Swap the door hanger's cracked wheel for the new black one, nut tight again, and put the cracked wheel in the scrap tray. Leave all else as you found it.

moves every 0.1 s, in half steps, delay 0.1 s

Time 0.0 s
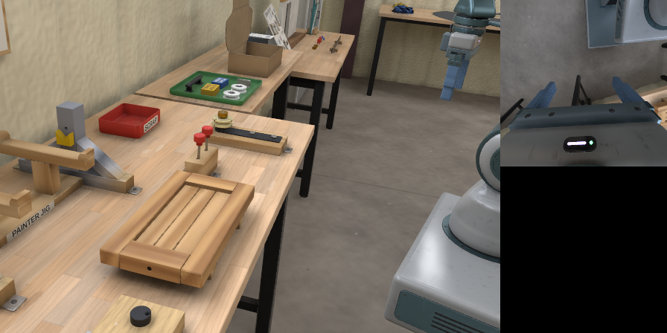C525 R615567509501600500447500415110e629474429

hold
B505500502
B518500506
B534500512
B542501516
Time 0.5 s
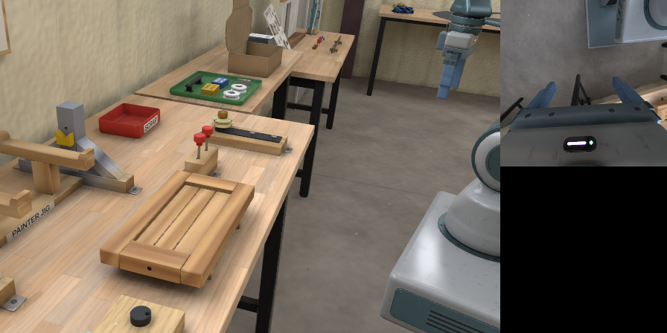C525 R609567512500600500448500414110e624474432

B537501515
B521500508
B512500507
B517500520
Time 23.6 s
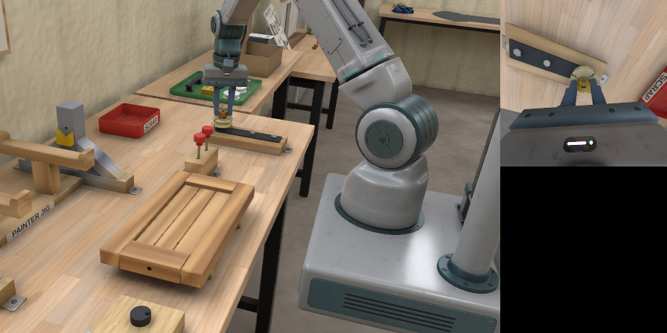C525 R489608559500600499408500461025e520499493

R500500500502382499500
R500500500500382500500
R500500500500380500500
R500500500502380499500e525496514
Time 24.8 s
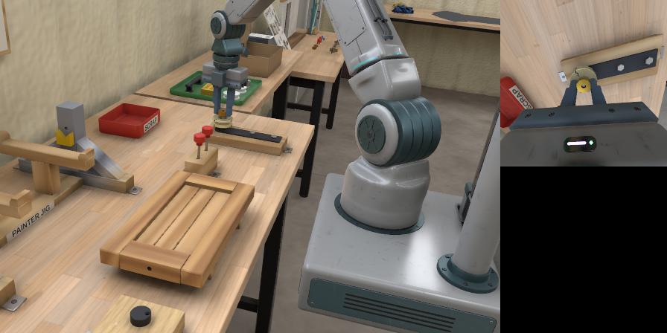C525 R489608559500600500597500478025e539498506

R502500499500382500500
R502502499500388500500
R502500499500428500500
R502500499500470500500
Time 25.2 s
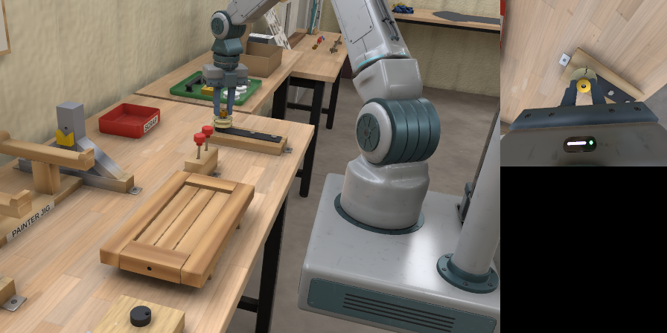C525 R489608559500600500584500554025e544500510

hold
hold
R502502499500502500510
hold
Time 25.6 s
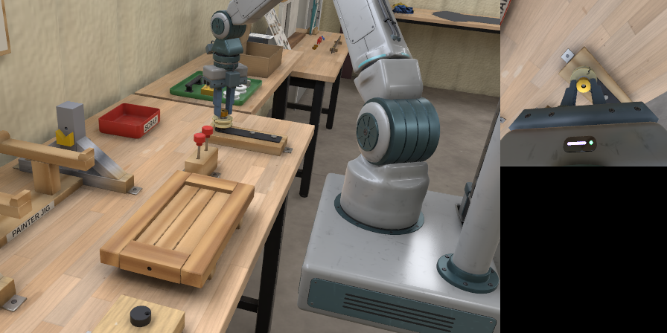C525 R489608559500600500581500559034e544500510

R500500500
hold
R500500500500508500500
R500500500500546500500
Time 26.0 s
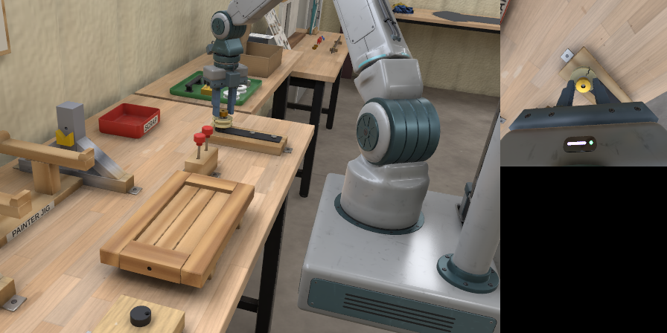C525 R489608559500600500581500558035e544500510

R500500500500590500500
R500498500500614500500
R500500500500618500500
R500500500500618500500
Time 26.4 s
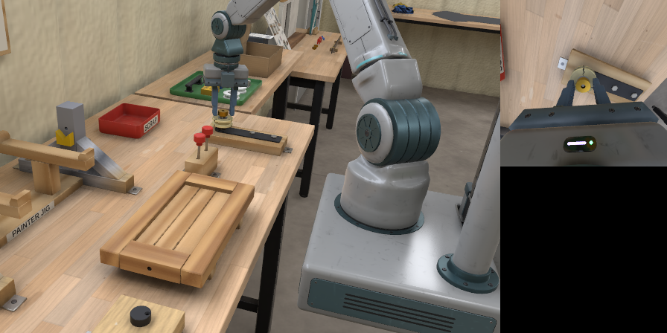C525 R489608559500600500599500489035e539498506

R498500501500618500500
R500498500500618500500
R500500500500618500500
R500500500500618500500
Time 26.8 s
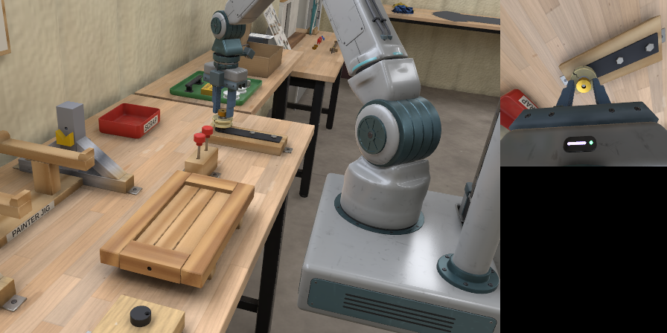C525 R489608559500600500559500419035e533498502

R500500500500618500500
R500500500500618500500
R500500497500618500500
R499500498500618500500
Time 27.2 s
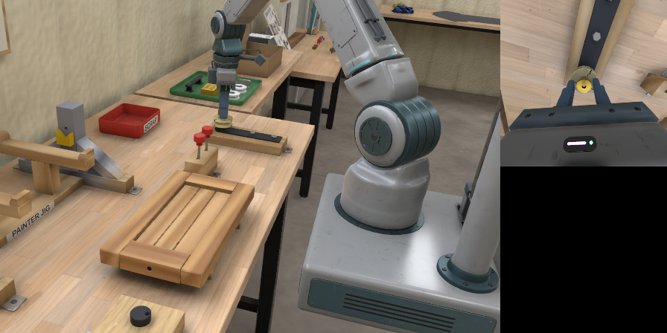C525 R489608559500600500490500401035e527498498

R500500500500618500500
R500500500500620500500
R500500500500620500500
R500500500501618502500
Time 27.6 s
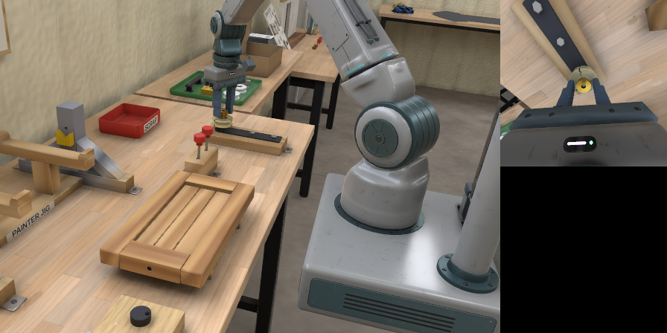C525 R489608559500600500419500442035e521499494

R500500500501618502500
R500500500498618501500
R500502500498618501500
R500500500500618500500
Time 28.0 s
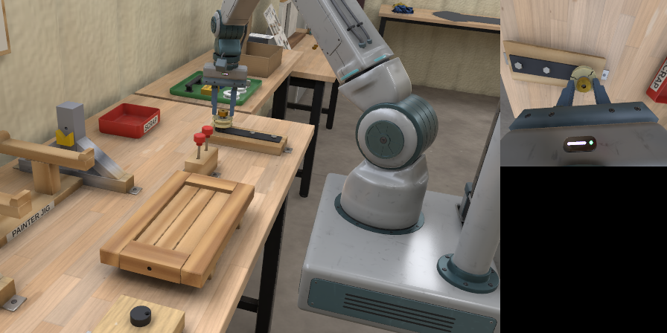C525 R489608559500600500405500531035e515501490

R502500499500618500500
R500500500500618500500
R500502500500618500500
R500500500500618500500
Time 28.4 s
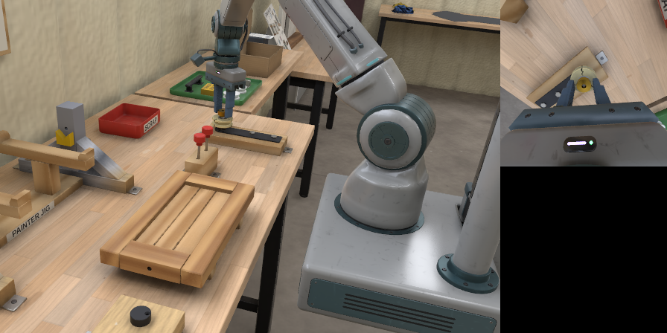C525 R489608559500600500459500591035e508505486

R500500500501618502500e462524478
R500500500501618502500
R500502500498618501500
R500500500498618501500
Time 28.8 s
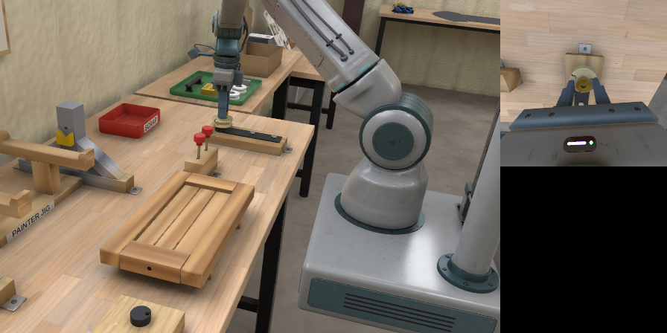C525 R489608559500600500531500595035e501510481

R500500500500610500500
R499500498500572500500
R500500500500530500500
hold
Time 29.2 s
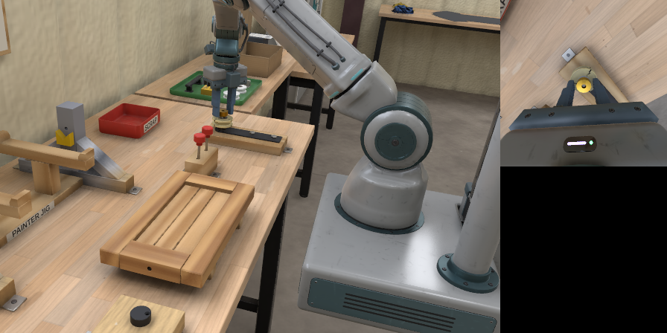C525 R489608559500600500581500558035e497513479

R501500502500500500465
hold
hold
hold
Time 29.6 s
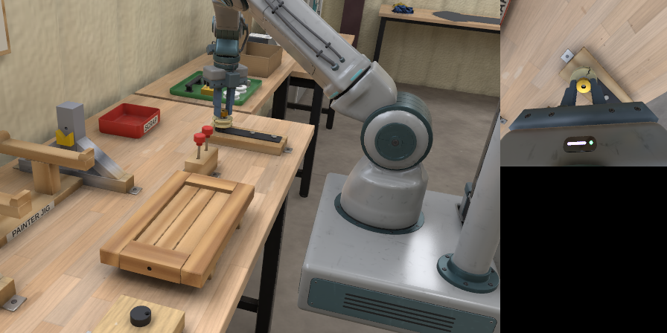C525 R489609559500600500582500558025e497513479

R500500500500490500500
R500500500500452500500
R500500500500410500500
R500500500500388500500
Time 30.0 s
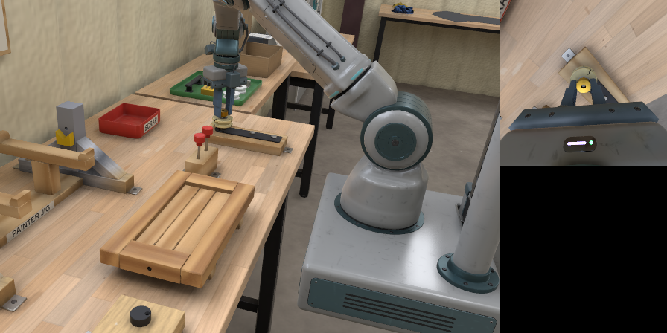C525 R489609559500600500560500580025e499511481

R500500500502382499500
R500500500502382499500
R500500500502382499500e528480515
R500500500502382499500
